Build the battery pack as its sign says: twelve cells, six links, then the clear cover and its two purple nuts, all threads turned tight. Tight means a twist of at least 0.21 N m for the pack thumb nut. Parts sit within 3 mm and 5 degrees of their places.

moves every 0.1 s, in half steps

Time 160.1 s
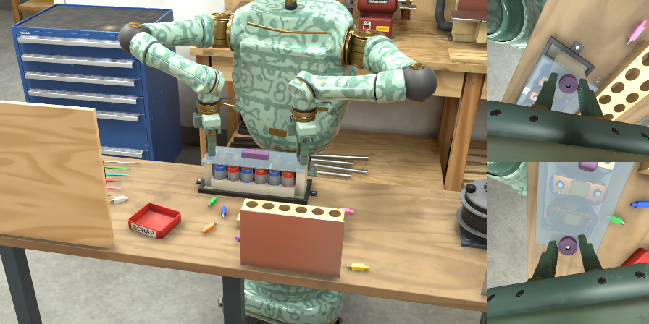C529 R474705631499600501531501405033e419631673 L540705616501600499525499403033e607637593

R502500502500382498500 L500498500500382500500
R502498500500388500467 L500498502500382500500
R500498500500430500500 L500500502500384502500
R500498500500482500500 L502500502500392502467
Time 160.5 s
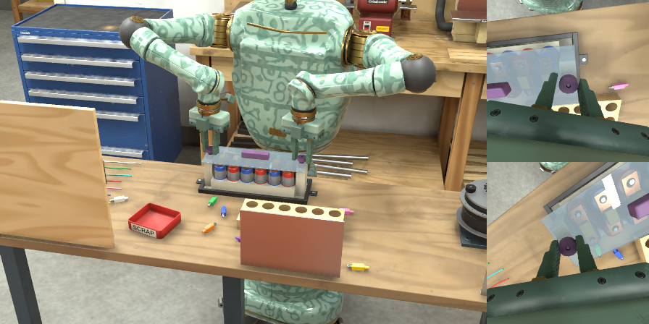C529 R474705631500600501587500451025e420627673 L540705616501600500590499457033e606631594

R500498500500544500500 L502498500500430500500
R500498500500594500500 L500498500500482500500
R500498500500616500500 L500498500500544500500
R500498500500620500500 L500498500500594500500e504526499
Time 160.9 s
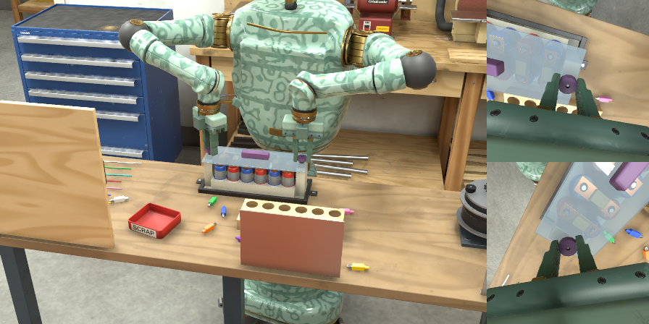C529 R475705631500600501548501413025e419630673 L540705616500600500596500473025e606630594

R500498500500620500500 L500498500500614500500
R498498502500620500500e494530503 L500498500500616500500
R498498502500618500500 L500498500500616500500
R498500502500620500500 L500498502500618500500
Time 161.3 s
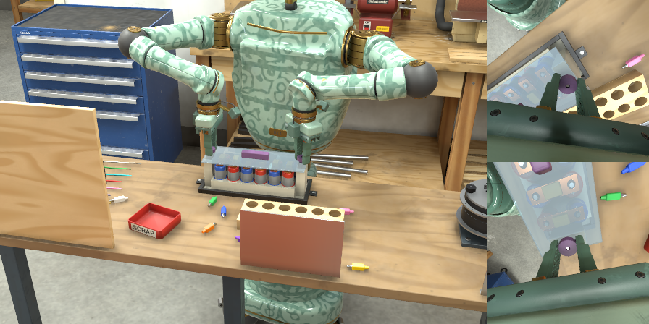C529 R475705631500600501463501407025e418636674 L540705616500600500543500410025e607636594

R498500502500620500500 L500498502500618500500
R498500502500618500500 L500498502500618500500
R498500502500618500500 L500498502500618500500
R499500504500620500500 L500498502500618500500
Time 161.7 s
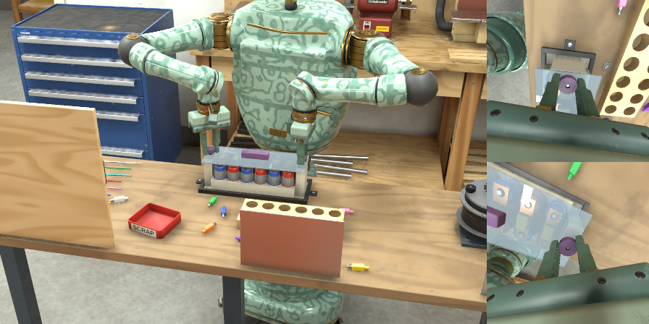C529 R475705631500600500405500469025e417642675 L540705616500600500458500409025e608641594

R499500504500620500500 L500498502500618500500
R501500504502620500500 L500498502500618500500
R501500504502620500500 L500498502500618500500e503534504
R501500504502618500500 L500498502500618500500
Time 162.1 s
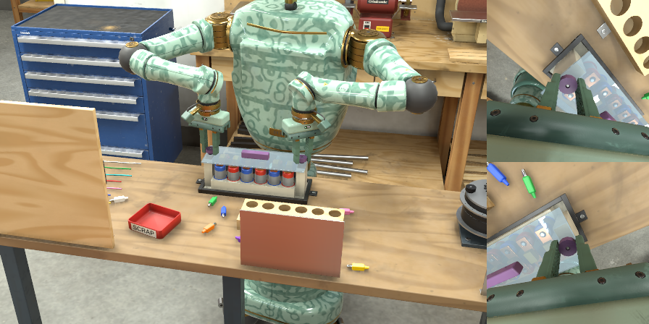C529 R474705631500600500416500555025e417648675 L540705615501600500403501474025e609647594

R501500504500618500500 L500498502500616500500
R501500504500620500500 L500498502500616500500
R500500502500620500500 L500498502500618500500
R500500502500618500500 L500498502500618500500
